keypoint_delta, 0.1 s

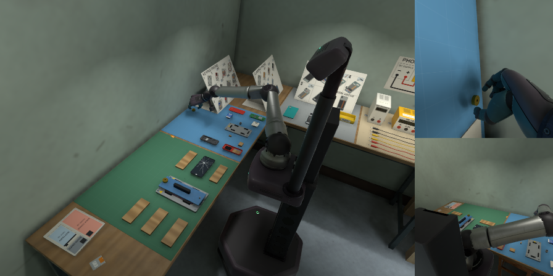R -39 972 1567, -9 82 56, -99 1 -16, 25, tips 15 19 124, 15 74 125, 7 44 74, -10 40 66, -21 39 59. Base. Camera 1012, 3 62 79, 100 -5 0

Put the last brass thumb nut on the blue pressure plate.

R483521516523499497513498509t500500500i500500500m500500500r500500500l501500500 B500500500
